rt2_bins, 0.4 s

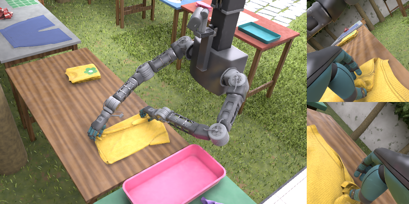R 779 -83 31, 25 -1 -97, 90 38 23, 30, tips 15 25 124, 21 71 126, 4 70 126, -13 70 122. L 419 -93 26, 5 -33 -94, -15 93 -34, 31, tips 15 -24 124, 21 -71 126, 4 -68 125, -13 -70 122. Base. Camera 1225 1095 1335, -45 -63 -63, -84 54 6

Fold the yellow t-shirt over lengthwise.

0 128 132 134 128 128 128 144 128 125 128 128 126 128 128 127 128 128 129 127 128 128 133 128 128 128 165 128 127 128 128 129 127 128 128 128 128 128 128 128 128 128
